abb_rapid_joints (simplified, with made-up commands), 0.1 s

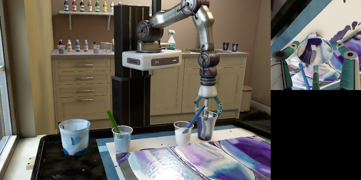R joints -1 63 104 11 0, 426 -9 109, 6 2 -100, 100 2 6, 82, tips 0 -50 124, 40 23 123, -40 23 123. Torso joints 695. Camera 1030 -833 455, -78 58 -24, 59 80 2
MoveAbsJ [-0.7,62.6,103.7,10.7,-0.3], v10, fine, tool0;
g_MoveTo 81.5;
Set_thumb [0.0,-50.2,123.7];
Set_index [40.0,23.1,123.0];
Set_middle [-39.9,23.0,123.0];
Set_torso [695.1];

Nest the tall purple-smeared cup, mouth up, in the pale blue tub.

MoveAbsJ [-0.6,62.7,103.7,10.7,-0.5], v10, fine, tool0;
g_MoveTo 64.1;
Set_thumb [0.0,-43.9,123.5];
Set_index [27.6,15.4,121.9];
Set_middle [-27.5,16.4,122.0];
